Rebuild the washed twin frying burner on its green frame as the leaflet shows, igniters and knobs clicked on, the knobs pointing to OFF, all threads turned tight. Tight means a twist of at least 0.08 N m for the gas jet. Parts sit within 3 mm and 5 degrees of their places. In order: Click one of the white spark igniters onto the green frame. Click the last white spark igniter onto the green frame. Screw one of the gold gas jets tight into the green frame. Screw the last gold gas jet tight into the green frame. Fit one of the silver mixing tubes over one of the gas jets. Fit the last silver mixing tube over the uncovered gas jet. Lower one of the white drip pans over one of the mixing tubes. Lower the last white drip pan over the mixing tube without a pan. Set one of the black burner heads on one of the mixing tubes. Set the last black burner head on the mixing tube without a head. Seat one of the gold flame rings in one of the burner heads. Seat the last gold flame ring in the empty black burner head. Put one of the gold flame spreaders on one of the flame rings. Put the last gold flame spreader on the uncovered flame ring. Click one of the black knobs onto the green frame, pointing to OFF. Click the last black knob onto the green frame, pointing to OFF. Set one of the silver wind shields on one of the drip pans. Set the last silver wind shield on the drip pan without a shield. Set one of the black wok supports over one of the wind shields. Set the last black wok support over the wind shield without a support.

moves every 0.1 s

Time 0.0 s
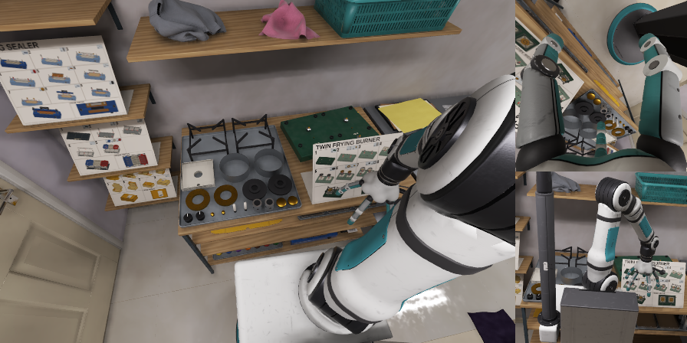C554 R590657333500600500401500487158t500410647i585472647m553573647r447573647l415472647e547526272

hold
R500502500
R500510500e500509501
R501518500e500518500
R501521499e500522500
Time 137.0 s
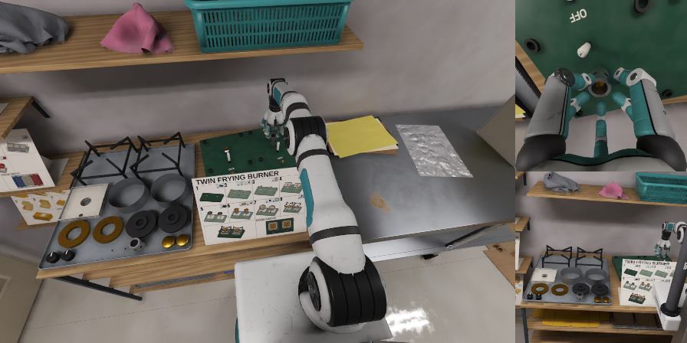C554 R521688450500600500443500582039t500472646i528491646m516522647r483523646l474491647e533600352

R478475482500498500500t500504500i496501500m497496500r502497500l504502500
R466484473500498500500t500504500i496502500m497496500r503497500l505502500
R458490470500497499500t500504500i496502500m497496500r503497500l505502500
R456492470499497500500t500504500i496502500m497496500r503497500l505501500
R455494470499497500500t500504500i496501500m497496500r503496500l505502500
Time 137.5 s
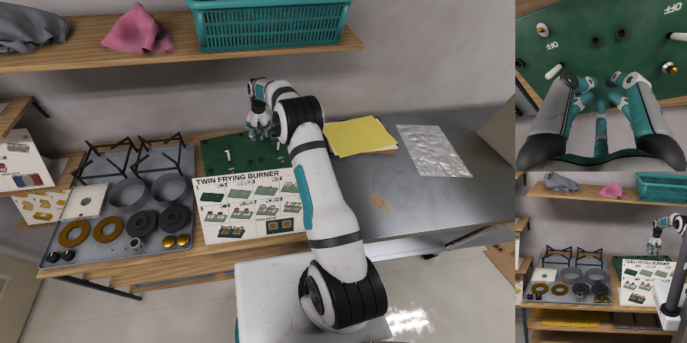C554 R500681436500600500439500579027t500478646i522493646m512516647r487518646l480494647e525580345

R456494471500497500500t500504500i495501500m496496500r502496500l505502500
R456494471500497500500t500504500i495501500m496496500r502496500l505502500
R455494471499497501500t500504500i495501500m496495500r503496500l505502500
R455495472499497501500t500504500i495502500m497495499r503496500l505502499
R455495473500497500500t500504500i495502500m497495499r503496500l506502499
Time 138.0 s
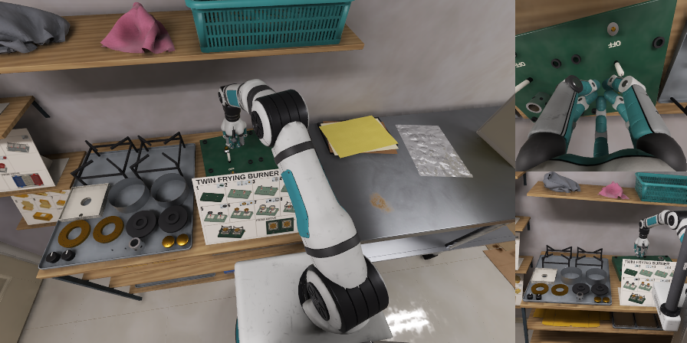C554 R475678421500600500434500575013t500484646i515495647m507510647r491513647l487496647e513572337

R455498472500497500500t500504501i495502500m497495500r503496500l505501500
R455501471500497501500t500504500i495502500m497496500r503496500l505501500
R456503472500497501500t500505500i494502500m496495502r503495500l505501500
R456505472500497500500t500506499i494502499m496495501r504495499l507502501
R456507471500497500500t500506499i492503500r505493500l507502501
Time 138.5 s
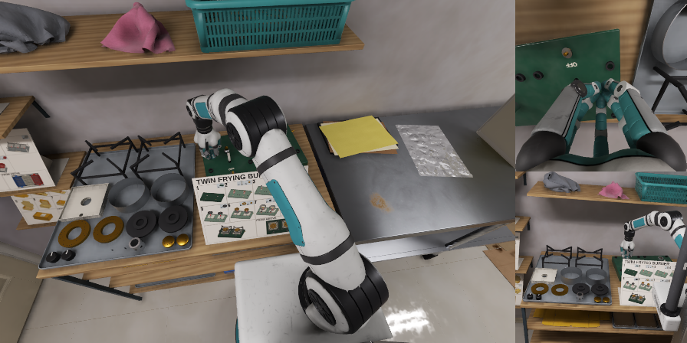C554 R449681405501600500430500572006t500489648i511496649m505507651r492510649l491497650e501571330

R457506470500497501500t500507499i491503500r506492500
R458506469500497501500t500505498i491503498m495493497r506491498l508502497
R458506468t500508496i490504493m493490495r507490492l511503495
R459506467500497500500i489504493r508490492l511503495
R460506466499497500500t500508496m494491495r507490493
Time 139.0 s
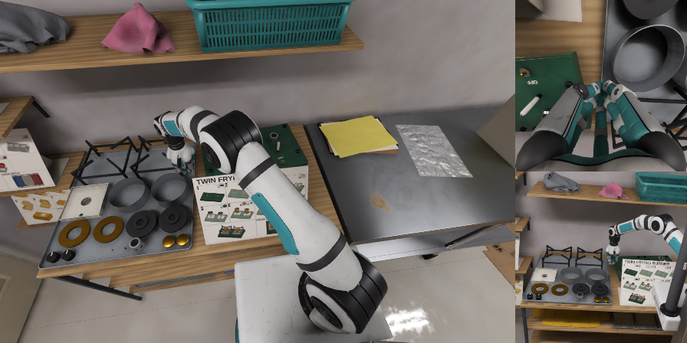C554 R425685388501600500426500568004t500489649i510496650m504506650r493510650l492498651e489575323

R462507464499497501500i490504495m494492495l510504495
R463507463500497501500t500507496r507490494
R464506461500497501500i491504495m493492495l509504495
R466506459500497501500
R468506458500497500500
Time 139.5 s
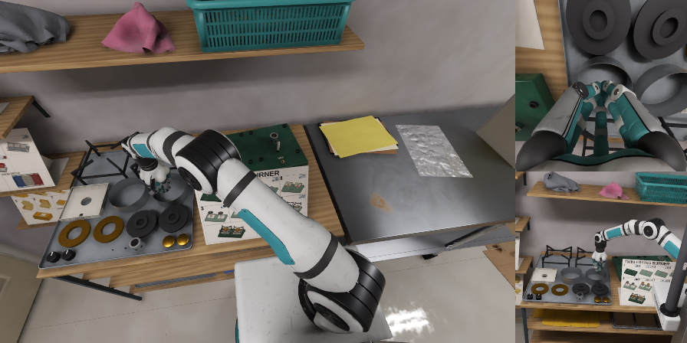C554 R404689367500600500423500563004t500489648i510496650m504506651r493510651l493498651e479579315

R470506457500497500500t500506496r508490494l509504496
R472506455500497501500i492504495
R474506453500497501500l509504496
R477506452500497500500m492492495
R479506452500497500500
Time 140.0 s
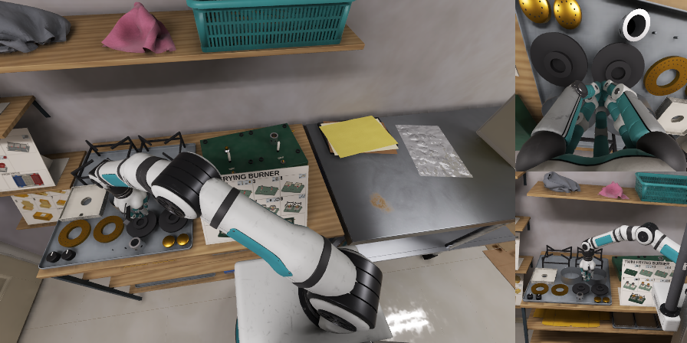C554 R388693342501600500419500559005t500489648i510496650m504506651r493510651l493498651e471582303

R482506454m493492495r507489494l508504496
R486505458500498501500t500506497i493504496m493492495
R491503467i493504495
R495502476499499500500t500505496r507490493
R498501487i493504495
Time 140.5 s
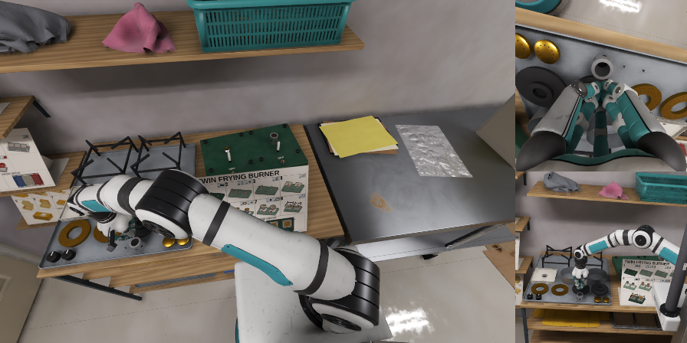C554 R382696324500600500418500557004t500489648i510496649m503505650r492510651l493498651e466583294

Ri493504496r506490494
Ri494504496r506490494l509505495
hold
Rm493493495
Rt500505497r506490494
R499498497i494505496m493493496r505490494l508505496
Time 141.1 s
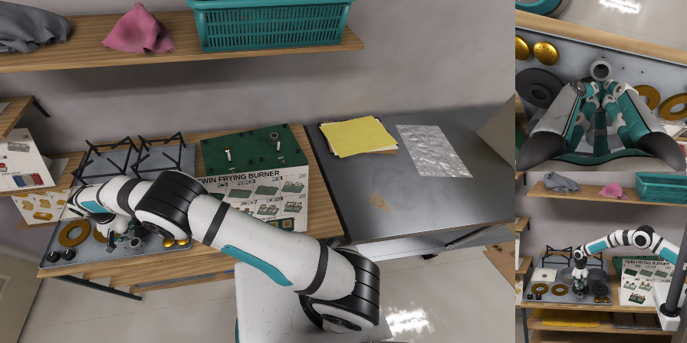C554 R382696324500600500418500557004t500488647i511495649m503504650r492509650l494498650e466583294

R495497493l508505496
R492497489t500505497i495505496m494494496
R491497488501499501500
R494502491t500504497
R498508495r505490495
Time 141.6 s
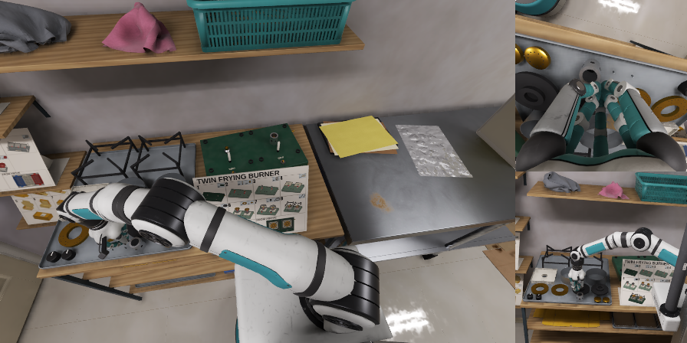C554 R377697319500600500417500556005t500488647i511496648m503505650r492510650l494498650e464585292

R501513498i495504497
R501513500m493493496r504490495
R502512500
R502509499t500496499i503502498m496498498r502493498l503503498
R501506499t500499499i499503500r502493499
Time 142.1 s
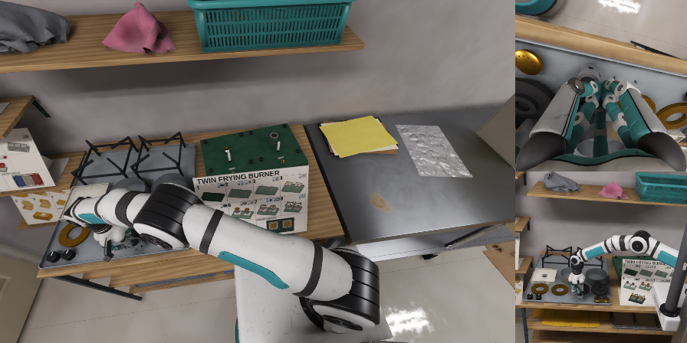C554 R377703319500600500417499556006t500486646i513496648m503505650r491509651l494497650e463590292

R501504499t500499499i499503501m497499499
R503504499t500498500i500502499l502503499
R507504499t500498500i497502500m497499499
R511504499
R515504499t500496500i496502500m496497498r503493496l501502499
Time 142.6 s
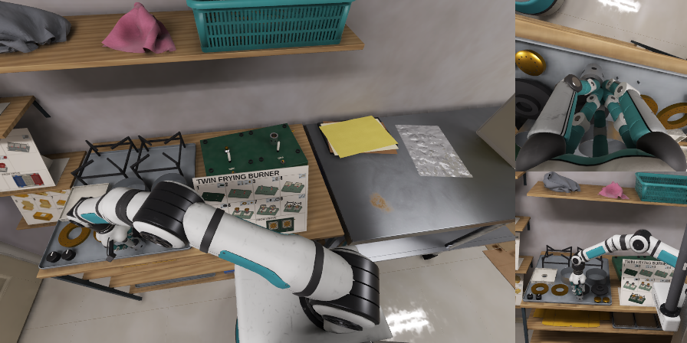C554 R379703319499600501417499556011t500483646i513497650m505508651r490509652l498499649e463588292

R517504499t500505495i489504488m487484489r511482487l513506492
R519503499t500503497i494503491m491488492r508486491l507504495
R517502499t500504498i493502492m491488492
R513501500t500500501i497500497m494493496r504494497l498504500
R509499500
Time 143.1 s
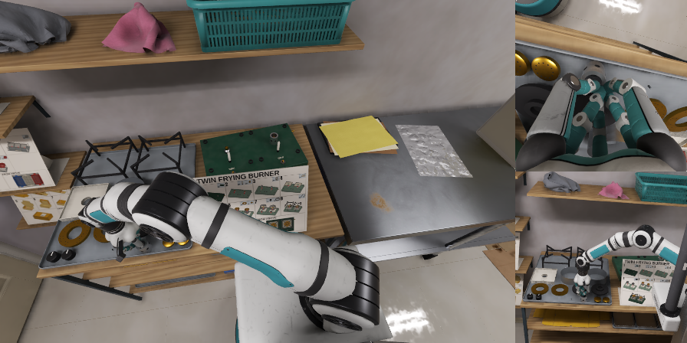C554 R386704319499600501417499556008t500483645i516499646m504508651r491504649l503497646e466582292

R506496499t500501500r504495497
R503491499m494493495
R502487500t500502499
R502486500500502500500t500500499i498500498m497496497r501496497l494501501
R503488499500504499500t500493501i509496501m505507501r494507500l482497505
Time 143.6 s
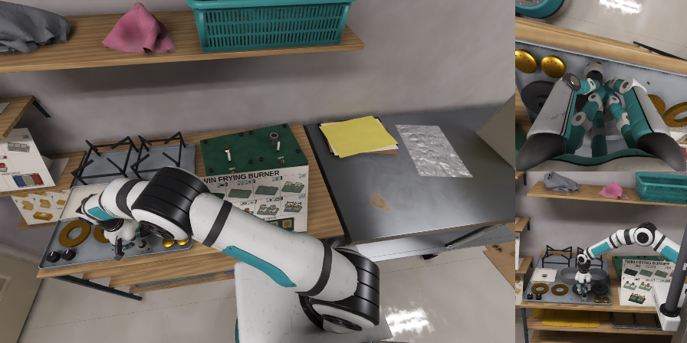C554 R388699319500600500418500558010t500482645i516499646m502508650r489503649l503497646e468578292

R504490499500506500500t500485501i520492501m515519500r484521501l469493502
R505493500500508500500t500484501i522491501m517522497r485524500l464491501
R506496500500510500500i515494500m515519497r491519497l470493499
R506498499500511500500m508510497r497511497l484496498
R506497499500511500500i501499500r501505498l494499499
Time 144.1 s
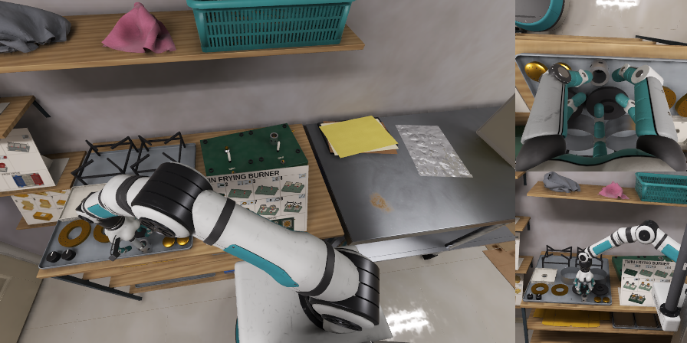C554 R390697319500600500430500571055t500465646i537490647m519530647r476526647l466488647e469575292

R507497500500511500500i499499500m502500499
R507498500500510500500i498499500r502501500
R507498499500510500500
R506497499500510500500t500501500i498500500l501501500
R505497499500508500500m500499500r501500500
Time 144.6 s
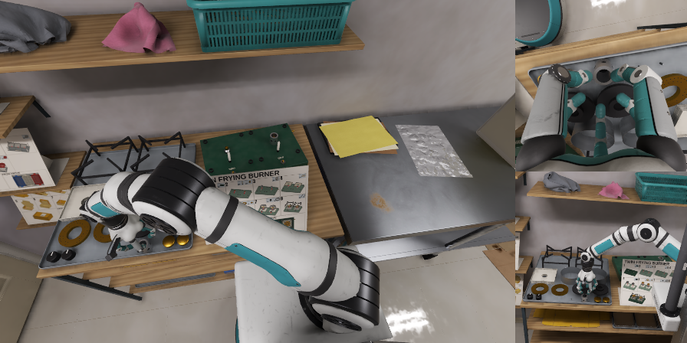C554 R393696319500600500445500583055t500465646i535489647m520529647r478528647l466489646e471572292

R504498499500505500500
Ri499500500
hold
Ri499500500r501500500
hold
R500504498500501500500
R498513496500503500500
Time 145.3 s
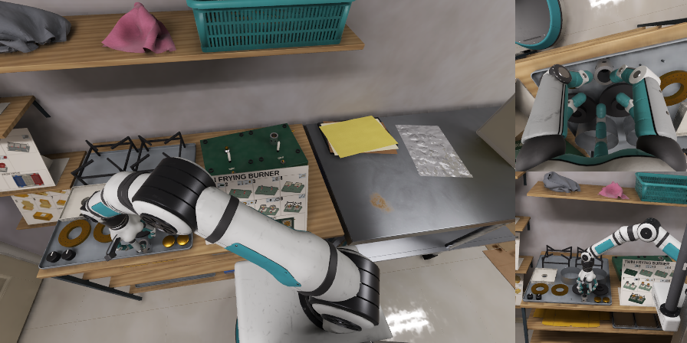C554 R393697319500600500448500585053t500466646i533489647m520528647r480528647l467489646e470572292

R496519494500503501500
R496520495500503501500
R499517496
R500513498
R501508499t500503500i497501500m498497500r502497500l503501500
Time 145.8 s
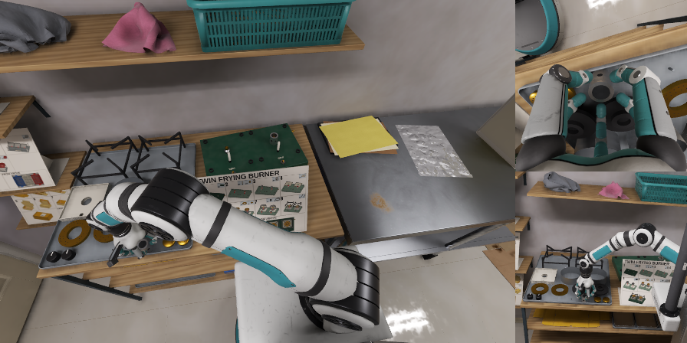C554 R391707317500600500451500587053t500466646i533489647m520528647r480528647l467489646e467579292

R502506499t500504500i495501500m497496500r503496500l504502500
R501503499t500504500m497496500l504502500
R501501499t500504500i495502500m497496500r503496500l504501500
Rt500504500i495502500m497496500r503496500l505501500
Rt500504500i495502500m497496500r503496500
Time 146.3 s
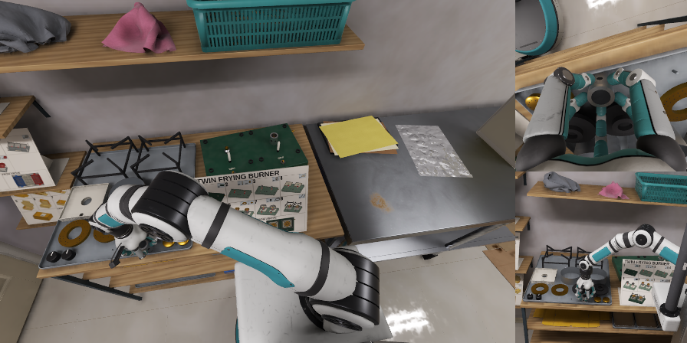C554 R391709317500600500451500587041t500471646i527491647m517523647r483523647l472491647e466581292

R501498500t500504500i495502500m497496500r503496500l505501500
Rt500499500i499500500m500499500r500500499l505502500
Rt500507497i489504495m493490495r507491495l510504496
Rt500515492i478507488m487482488r513482488l520507488
Rt500522488i470510481m481475481r518475482l528509481
R502499500l527509482
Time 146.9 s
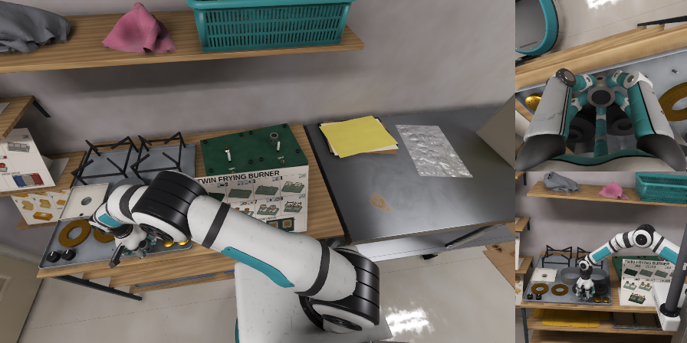C554 R391709317500600500451500587036t500474646i524492647m515521646r485521646l476492646e466581292

Rt500520490r517477483l527508483
Rt500519490i472508482r517477484l526508484
hold
hold
R501493499
R501487499
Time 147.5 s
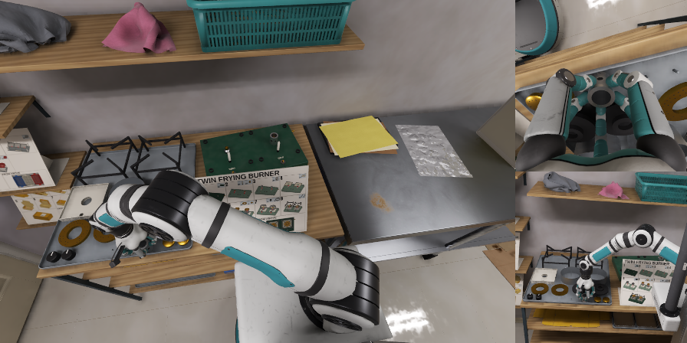C554 R392708317500600500451500587035t500474645i524493646m515521646r485520646l476492646e467580292

R501482499
R501480499
R501478500
R501480499
R501487499r518478484
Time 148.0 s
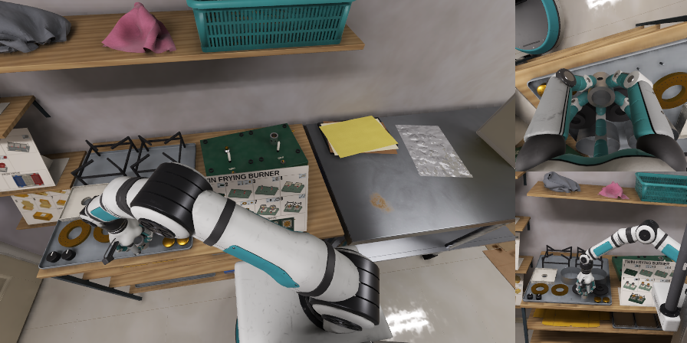C554 R391698317500600500451500587035t500474645i524493646m515521646r485520646l476492646e470574291

hold
hold
hold
B500503500
B500509500
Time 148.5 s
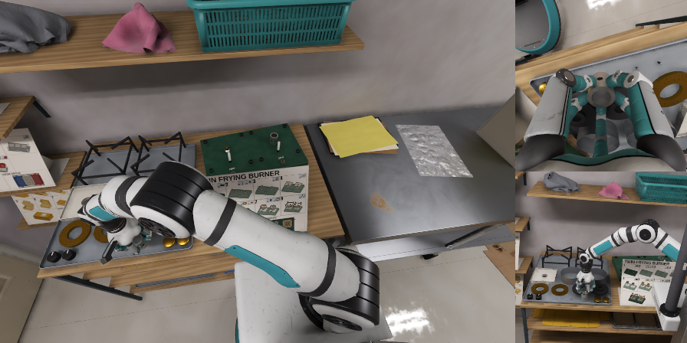C554 R391697317500600500451500587035t500474645i524493646m515520646r485521646l476492646e469573291

B500515500
B500521500
B500527500
B500533500
B500537500
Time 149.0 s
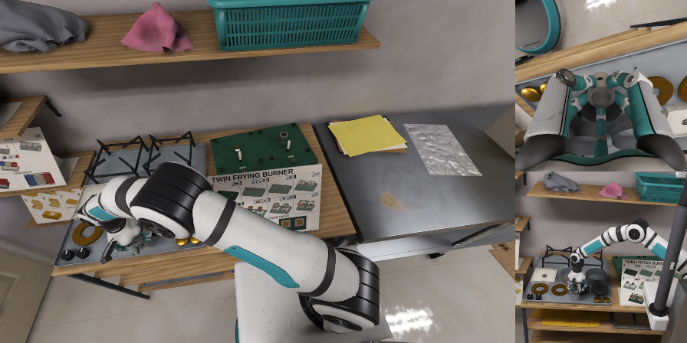C554 R391697317500600500451500587035t500474645i524493646m515520646r485521646l476492646e471574291

B500541500
B500545500
B500548500
B500550500
B500552500
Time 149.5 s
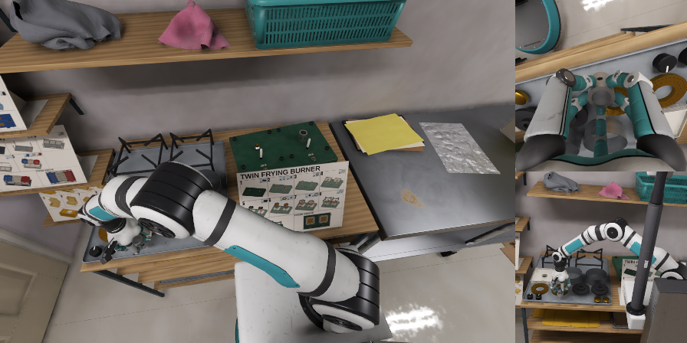C554 R391697317500600500451500587035t500474645i524493646m515520646r485521646l476492646e472574292

B500553500
Ri471508482m481477482r519479484l527507483 B500553500
B500552500
B500551500
B500549500
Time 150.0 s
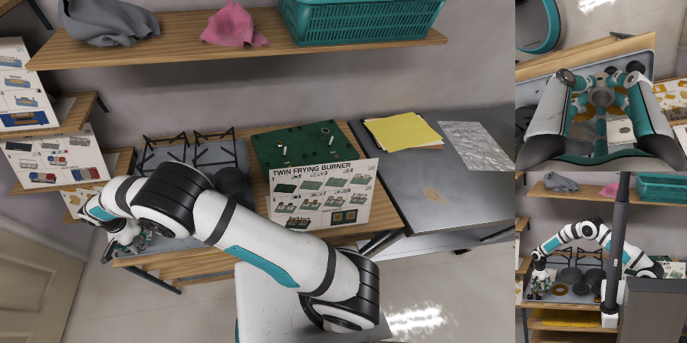C554 R392697317500600500451500587035t500474645i524492646m515521646r485521646l476492646e473573292

B500547500
B500543501
B500539501
B500535500
B500530499
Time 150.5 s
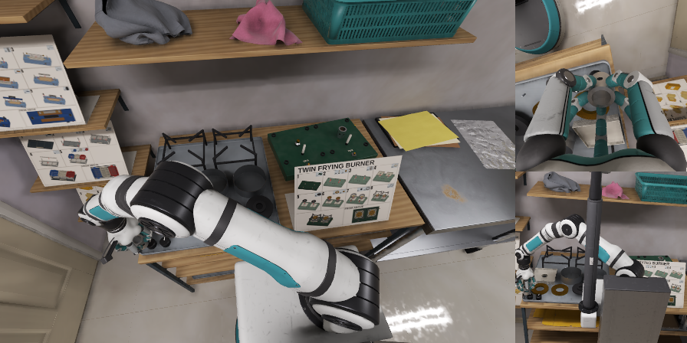C554 R392697317500600500451500587035t500474645i524492646m515521646r485521646l476492646e472573291

B500524500
B500518500
B500512500
B500506500
hold
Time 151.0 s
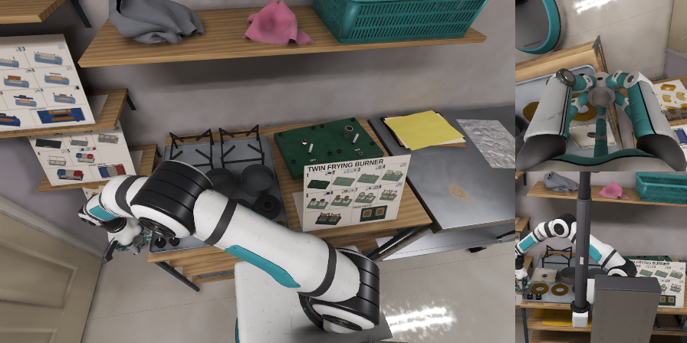C554 R392697317500600500451500587035t500474645i524492646m515521646r485521646l476492646e471573291

hold
hold
hold
R511497505m480477482
R523495511500499500500
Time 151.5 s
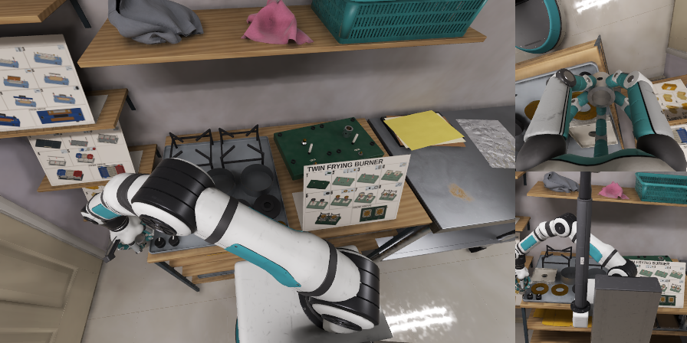C554 R395697319500600500451500587035t500474645i524493646m515521646r485521646l476492646e471572292

R533493517
R541494521500499500500
R545493524500498500500
R546493525500498499500
R546493526500498499500
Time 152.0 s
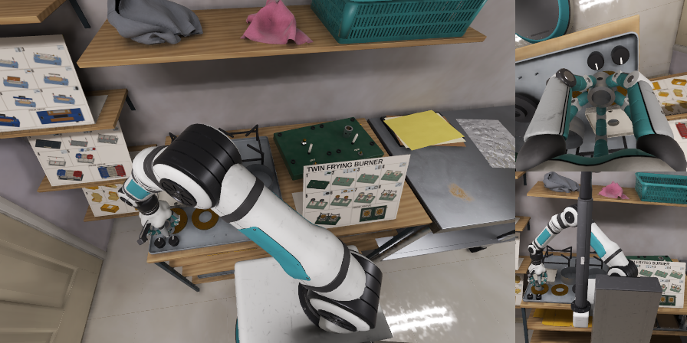C554 R417694332500600500448500586035t500474645i524493646m515521646r485521646l476492646e481560298

R546494527500498500500
R546494527500498500500
R546493527501498499500
R546493527501498499500
R545494527
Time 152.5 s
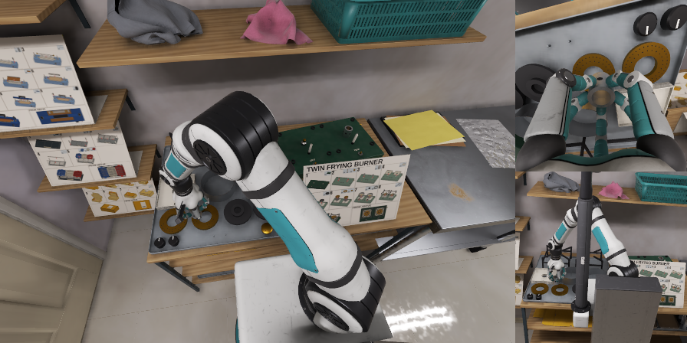C554 R442691347500600500445500584035t500474645i524493646m515521646r485521646l476492646e494552304

R545494528500499500500
R545494529500498500500
R544494529500498499500
R544494529500498499500
R544494530
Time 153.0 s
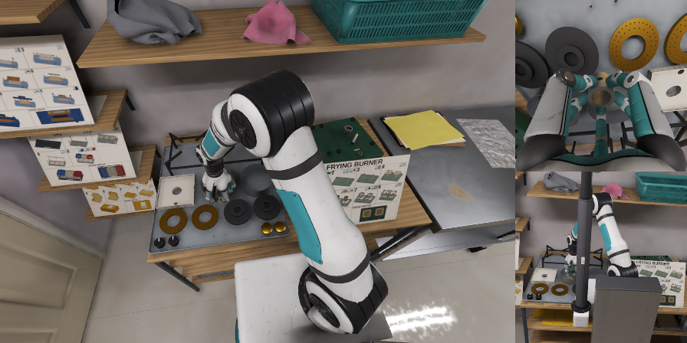C554 R467688364500600499442500582035t500474645i524493646m515521646r485521646l476492646e507548311

R544495530501498499500
R543495530
R542495531501498500500
R542495532
R543495531500499499500
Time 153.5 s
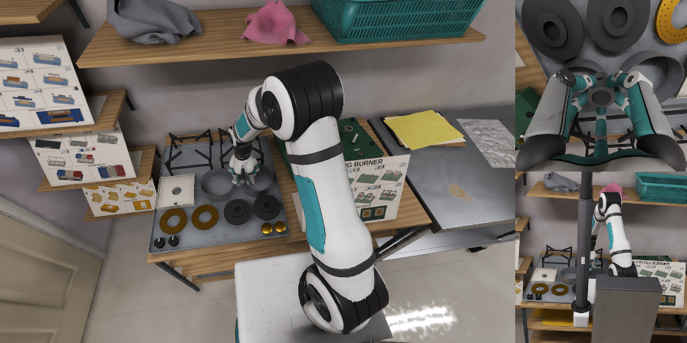C554 R490686382500600500440500580035t500474645i524493646m515521646r485521646l476492646e518548318

R542495532500498499500
R541495533500498500500
R541495533501498500500t501518491i471508481m479477481r519479485l527506483
R542495533
R541495533500498499500
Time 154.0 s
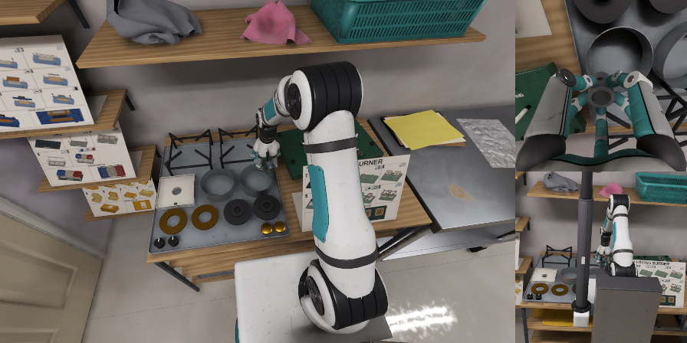C554 R513684400500600500437500578035t500474645i524493646m515521646r485521646l476492646e529552326

R540495534
R540495534501499500500
R540495534501498500500
R540495535
R539495536500498500500
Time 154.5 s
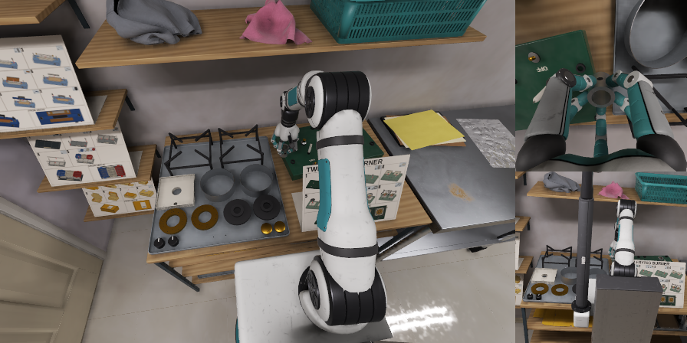C554 R535682420500600499434500575035t500474645i524493646m515521646r485521646l476492646e538560335

R539495536
R539495536501498500500
R538496536
R537497535501498499500
R533501533
